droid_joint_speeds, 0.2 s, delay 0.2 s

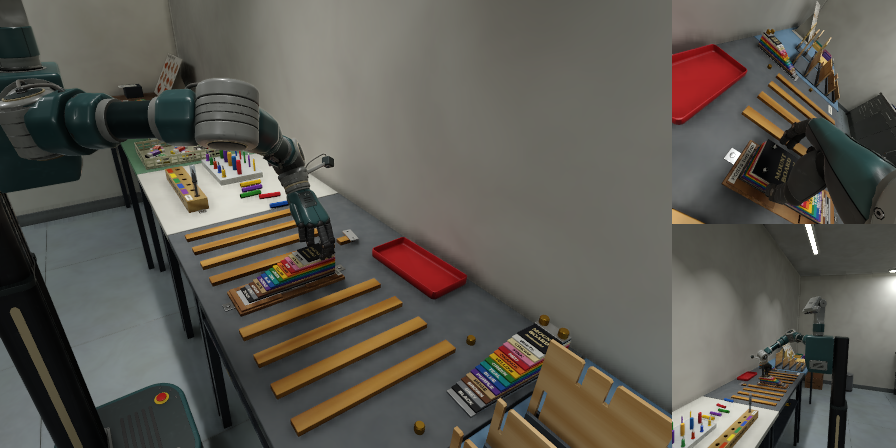R joints 99 44 -126 97 -110 91 -33, 526 -297 87, 0 -2 -100, 0 -100 2, 62, tips 15 9 125, 23 85 125, 7 86 125, -10 41 65, -22 39 60. Torso joints 763. Base. Camera 119 -1028 598, 47 75 -47, 85 -53 0

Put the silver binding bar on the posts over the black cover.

[0.26, -0.07, 0.19, -0.10, 0.29, 0.33, -0.13, 0.35, 0.000, 0.000, 0.000, 0.000, 0.000, 0.000, 0.000, 0.000, 0.000, 0.000, 0.000, 0.000, 0.000, 0.000, 0.000, 0.000, 0.000, 0.000, 0.00]
